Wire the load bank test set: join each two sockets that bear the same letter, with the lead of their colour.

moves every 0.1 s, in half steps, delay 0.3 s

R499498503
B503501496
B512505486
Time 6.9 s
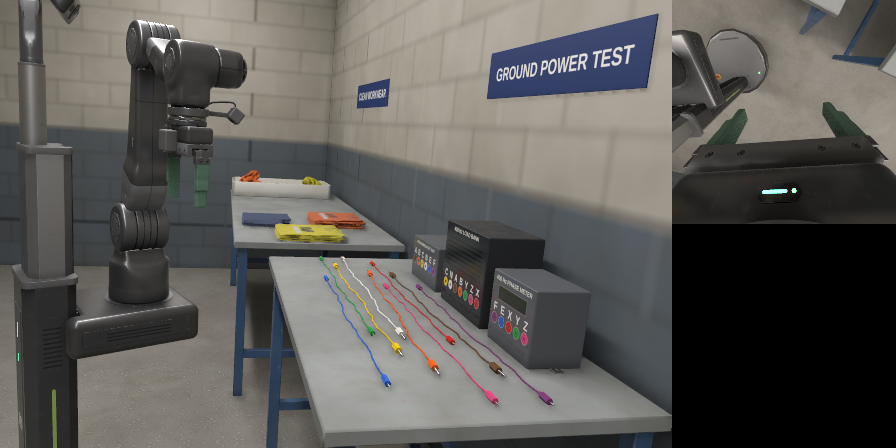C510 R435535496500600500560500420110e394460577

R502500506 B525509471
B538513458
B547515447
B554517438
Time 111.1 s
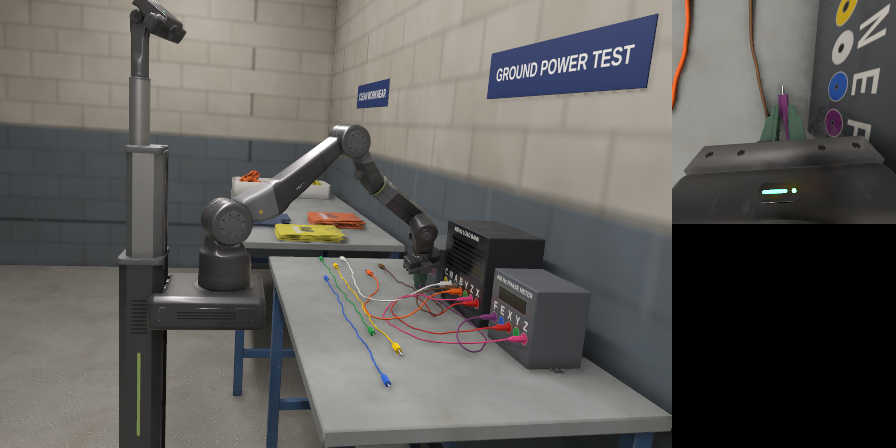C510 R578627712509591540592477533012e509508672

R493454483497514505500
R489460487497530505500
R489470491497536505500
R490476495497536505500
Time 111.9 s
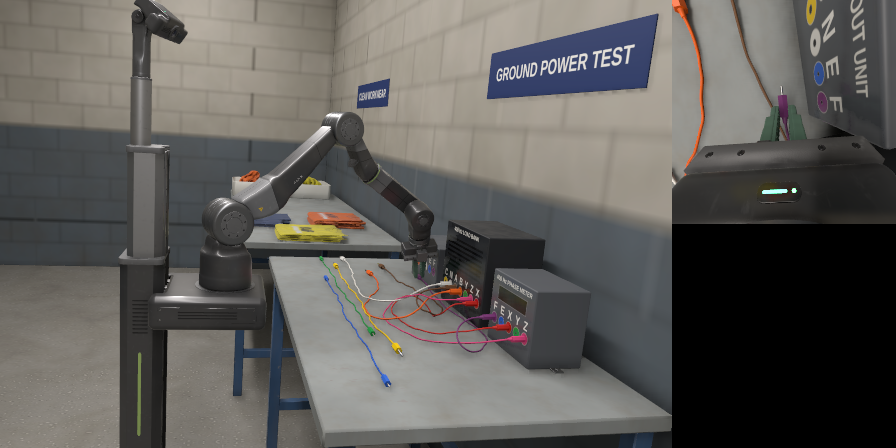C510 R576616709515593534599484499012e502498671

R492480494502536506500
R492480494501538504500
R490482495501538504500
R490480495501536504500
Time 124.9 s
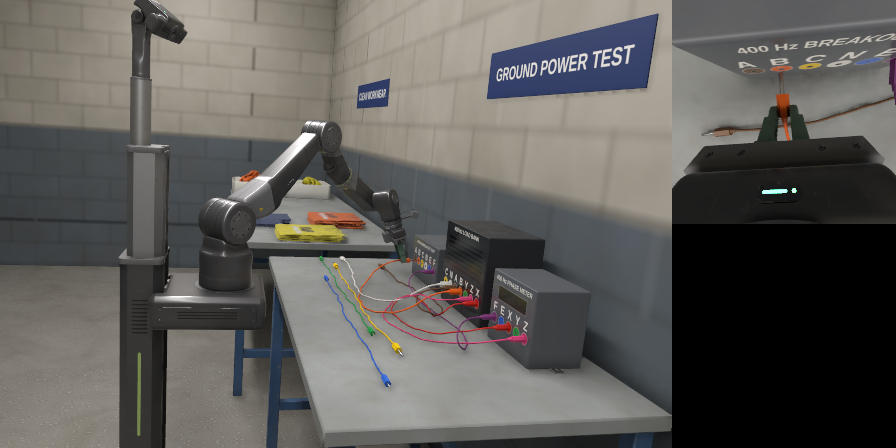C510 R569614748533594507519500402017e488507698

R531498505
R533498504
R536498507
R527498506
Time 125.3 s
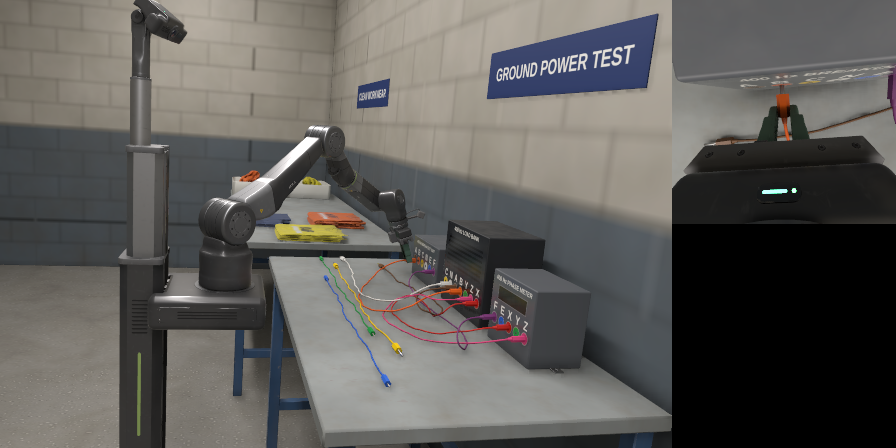C510 R573614749533594506518500402017e491511699

hold
hold
R509496501
R499496498
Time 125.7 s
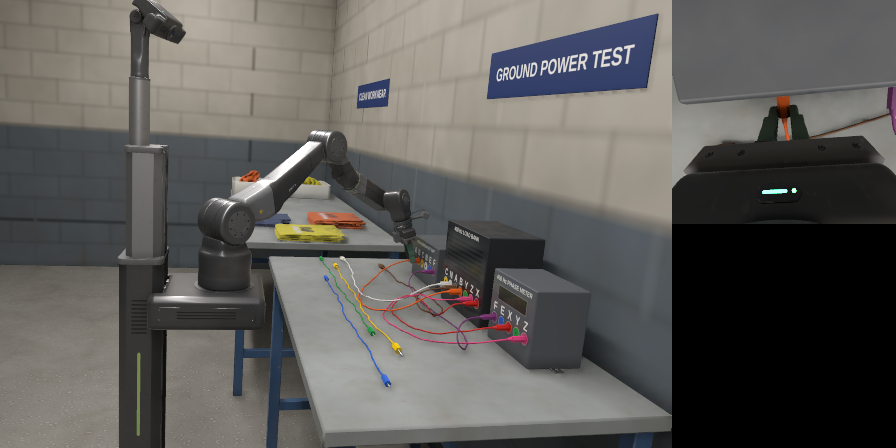C510 R576614749531595505519500402017e492513700

R497496499
R497496497503500495510
R497496497501500496509
hold
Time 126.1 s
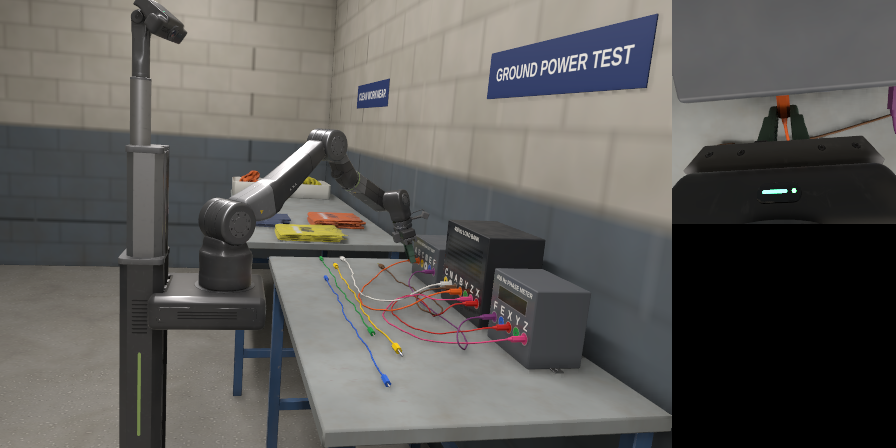C510 R576614749532594507519500402017e492512699

hold
hold
hold
hold
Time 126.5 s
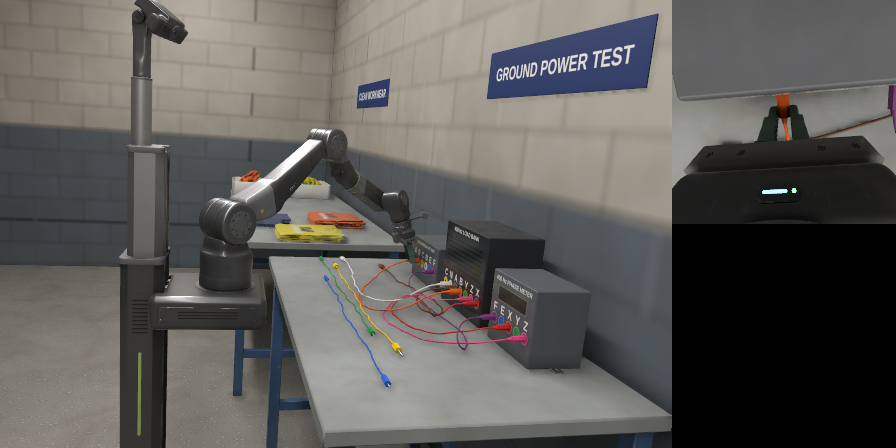C510 R576614749534594507519500402026e492511699

hold
R488476495
R477452495500496500500
R468450493502482499500
R467466494500468500500
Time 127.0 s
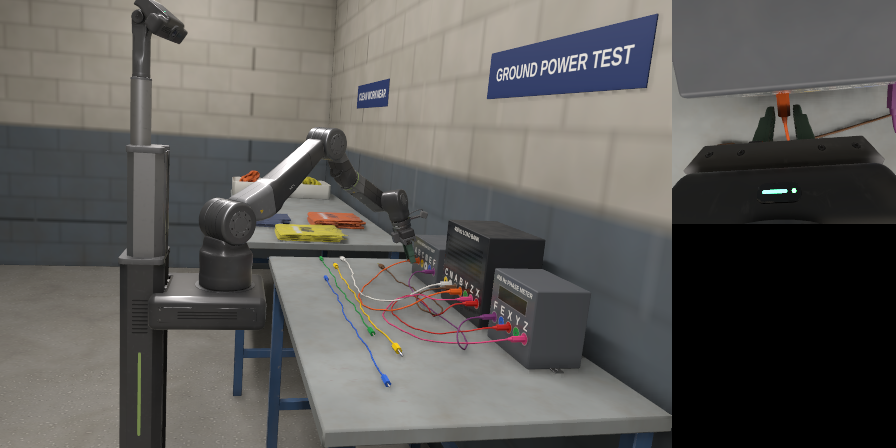C510 R575613749534594507519500402026e490510699

R470476499500464500500
R473482507501462502500
R475488514501462502500
R476494518500462500500
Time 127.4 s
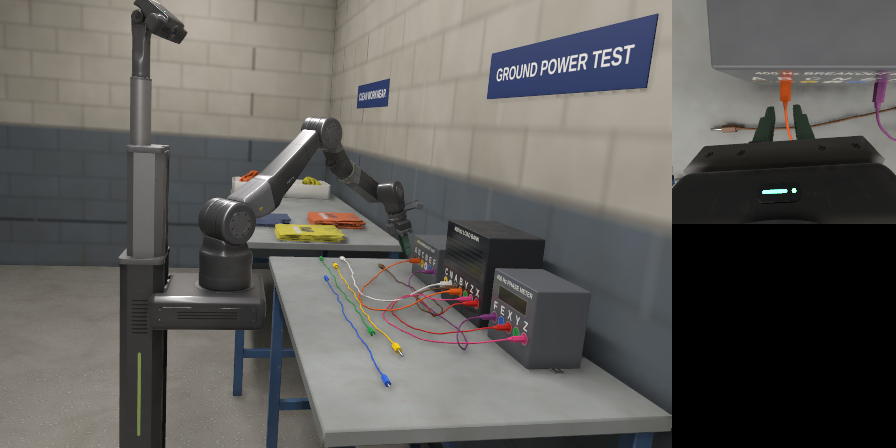C510 R569605749533594512535500406026e486501695

R478496522500462500500
R480498521500462500500
R480498523500462500500
R483500524500462500500
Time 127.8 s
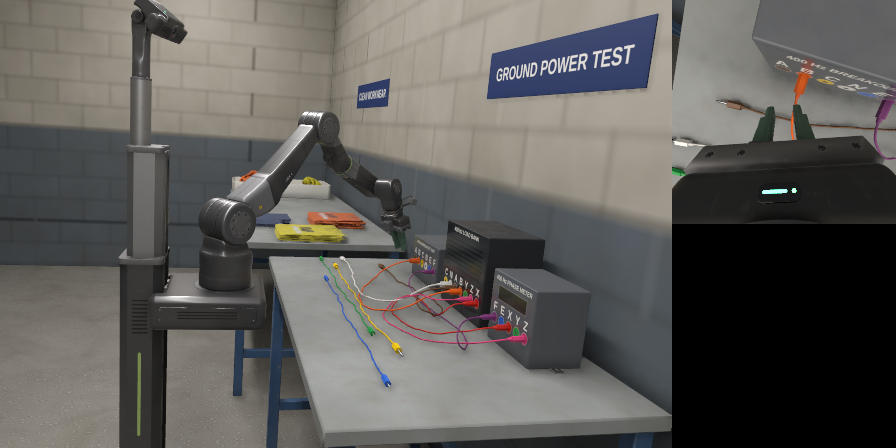C510 R564603752528594521560500420026e484499694

R483502526500462500500
R483504524500462500500
R483506524502462499500
R484508522502462499500
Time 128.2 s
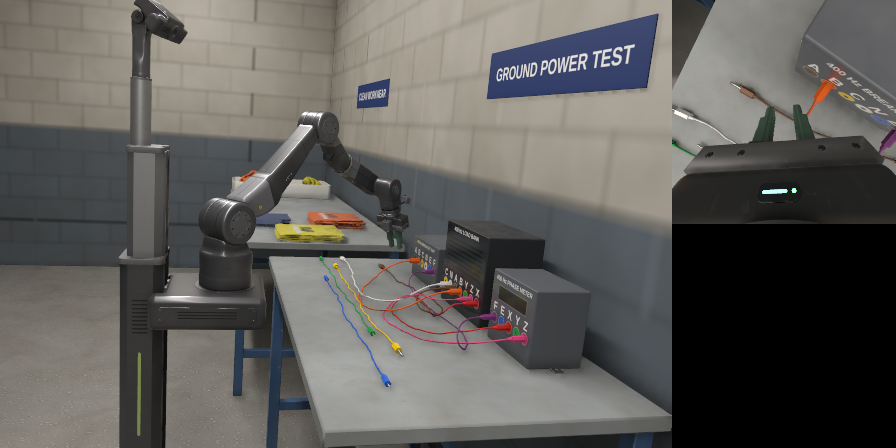C510 R560604759519594528582500443026e485500695

R486510521500462500500
R485514519500462500500
R487518519500462500500
R488518516500462500500
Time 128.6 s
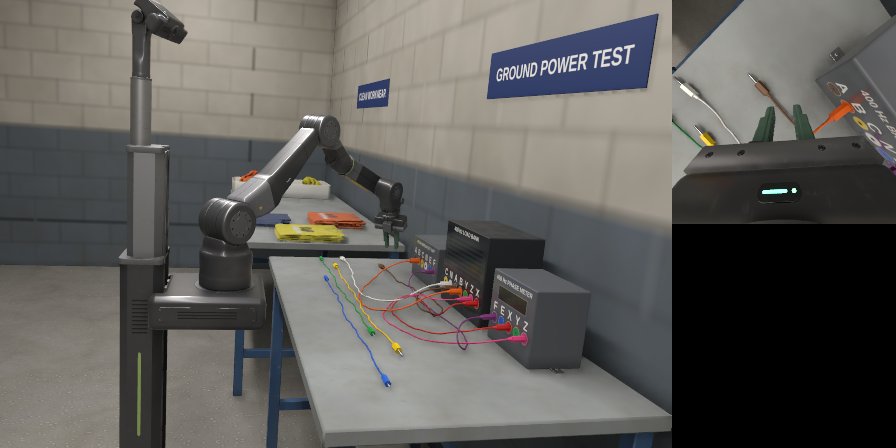C510 R557606764512594533594500465026e486503697

R490520514500462500500
R489522512500462500500
R491526511500464500500
R491528511502466499500
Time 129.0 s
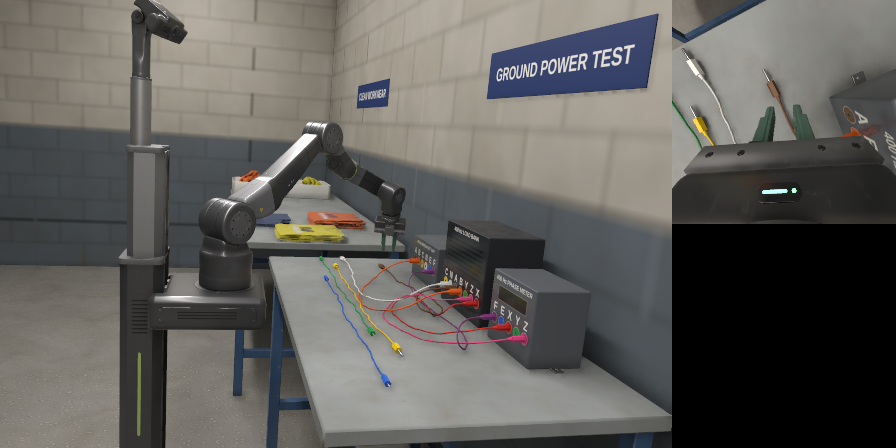C510 R555610768502594534600500493026e489509699

R493532511502474499500
R495534510500484500500
R496522506
hold
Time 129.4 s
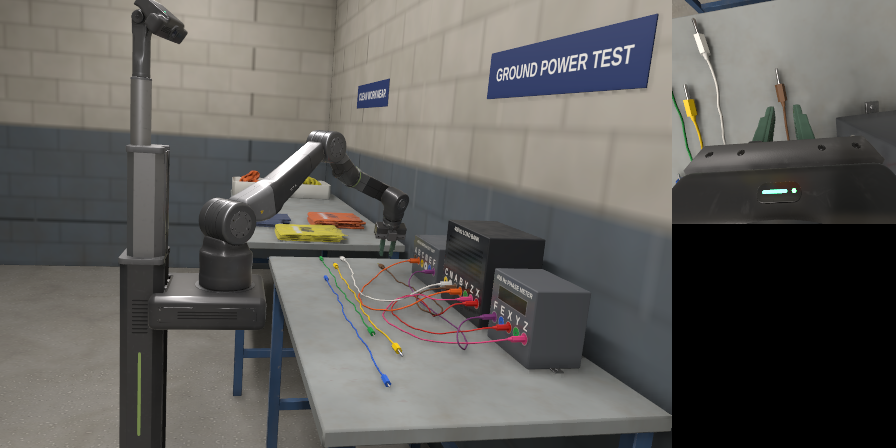C510 R553617772493594534598500521026e492516702

hold
hold
R497516505
R495534510500498500500
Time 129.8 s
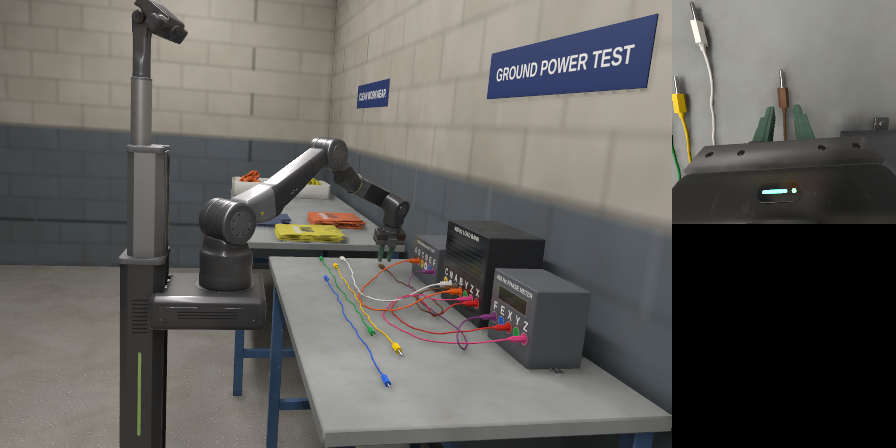C510 R553620773492594533597500524026e493519703

R494540513
R495528510
R495514504
R498502501
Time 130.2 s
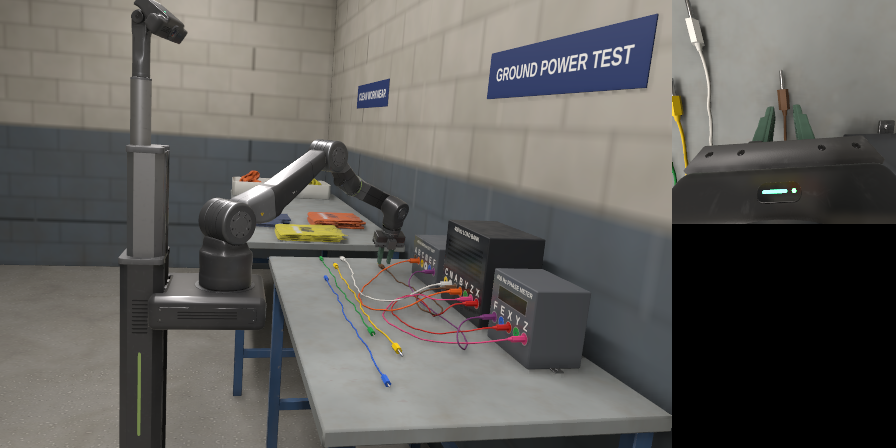C510 R552625774491594533597501525026e493524706

hold
R499498498500500500474
hold
hold
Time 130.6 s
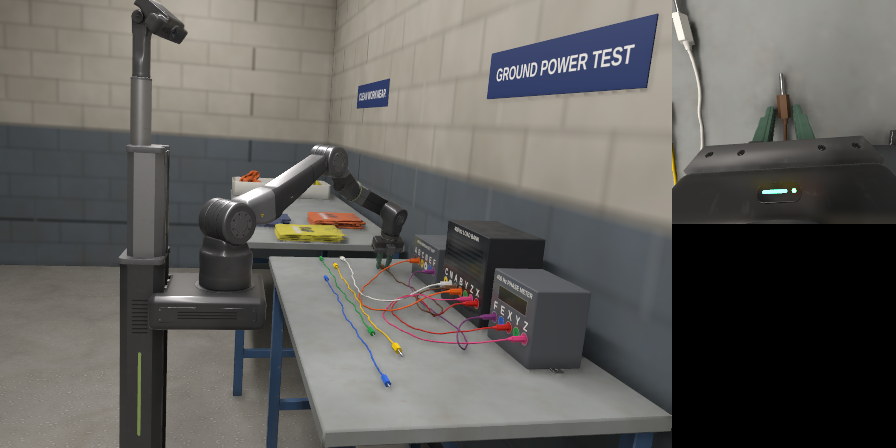C510 R552629776491594533597500525026e494525706

hold
hold
hold
hold
hold
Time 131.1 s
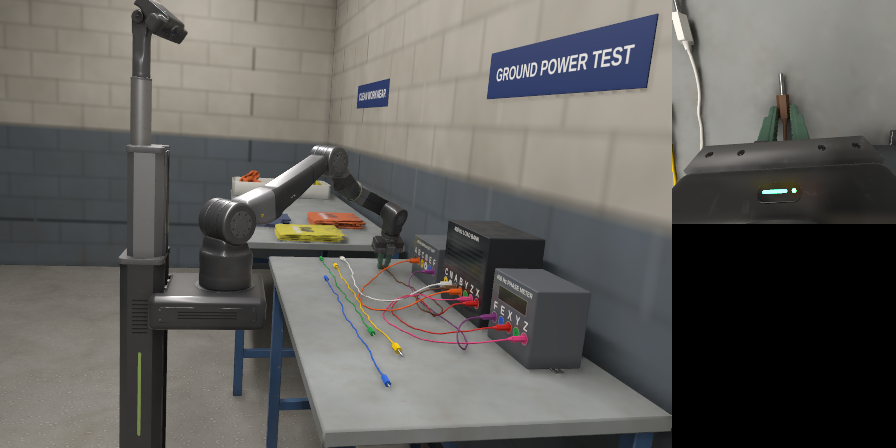C510 R552629776491594533597500525017e494525706

R501472489502502499500
R503448482502506499500
R503442484500518500500
R503456491498530501500
R503464495500536500500
R503468495500538500500
R502470493499538498500
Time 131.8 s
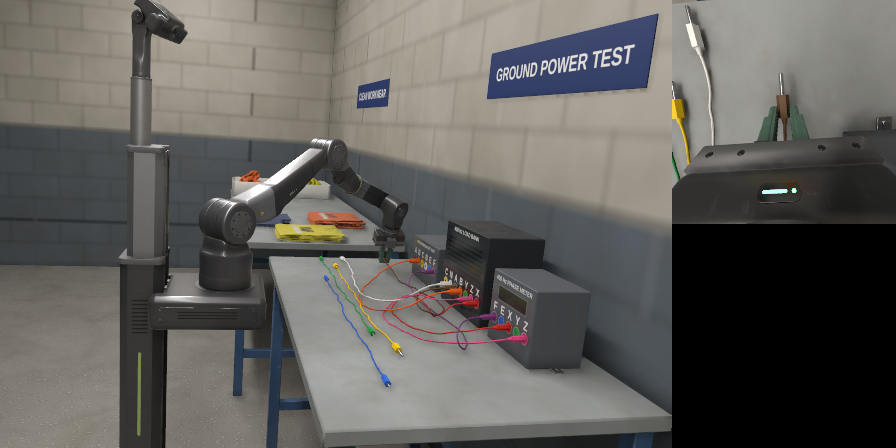C510 R553620773494594534599500515017e491517703

R502472493500538500500
R501470491502538499500
R503472489500538500500
R502472487500538500500
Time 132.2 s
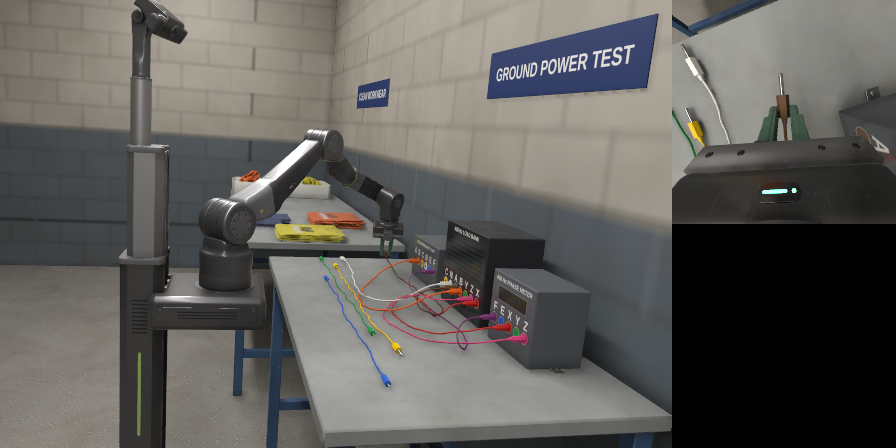C510 R554612772506594534599500484017e487510702

R501476483500538500500
R502478479499538498500
R500484475500538500500
R502488472500538500500
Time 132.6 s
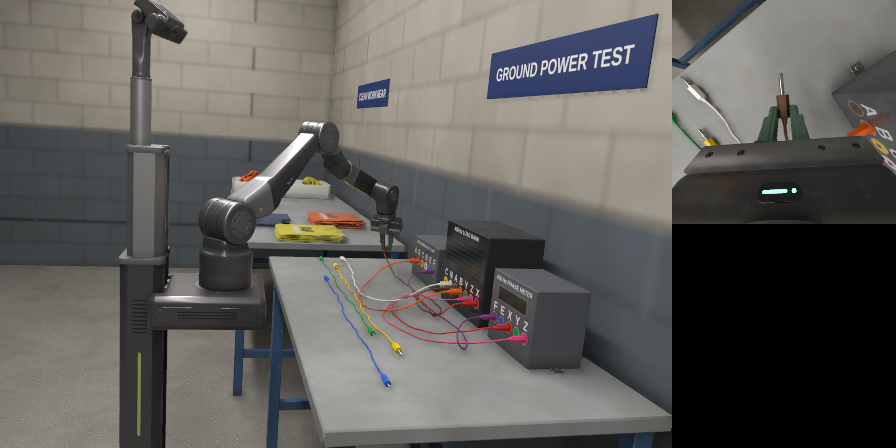C510 R554607770515594531590500456017e484504700

R500492468500538500500
R500496468500538500500
R503500470500538500500
R508506472500538500500
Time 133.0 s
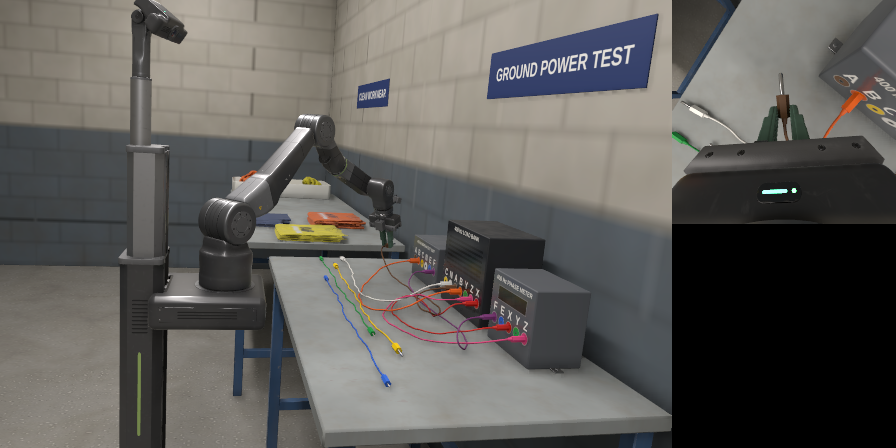C510 R555605765522594526576500435017e481500698

R511510475500538500500
R515514481500538500500
R519516486500538500500
R522518491499538498500
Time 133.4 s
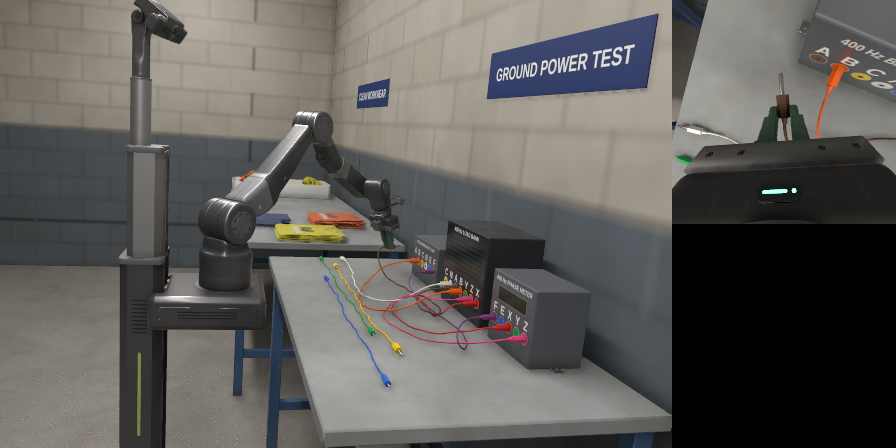C510 R556606759529594519555500416017e480500698

R523520495499536498500
R524524496500526500500
R525522500502516499500
R516514499
